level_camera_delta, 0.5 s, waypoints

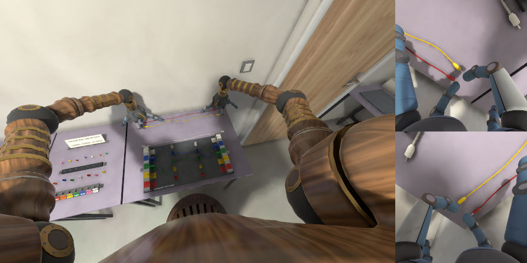R 175 853 728, 0 100 0, -17 0 99, 18, tips 0 -19 163, 145 0 158, 0 19 163, -146 0 157. L -426 854 601, 0 100 0, 16 0 -99, 17, tips 0 19 163, 146 0 158, 0 -18 162, -140 0 163. Base. Camera 1753, 0 85 53, 100 0 0

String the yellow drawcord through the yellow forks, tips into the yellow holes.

R492543497500507500502t500499500i500500500m500501500r500500500 L523542503500506500502t500501500i499500500m500499500r494500494 B500500500
